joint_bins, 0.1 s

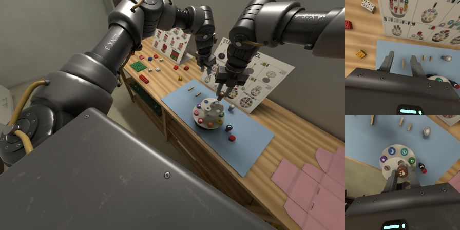R joints 114 -14 -117 66 -69 35 -32, 555 50 211, 0 -1 -100, 38 -92 1, 29. L joints 107 17 -126 66 -48 16 -56, 736 198 170, 35 -14 -93, -38 -92 0, 45. Torso joints 674. Camera 110 40 597, 47 30 -83, 54 -84 0

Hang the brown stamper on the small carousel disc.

128 127 128 127 128 128 128 56 128 128 128 128 128 128 128 104 128
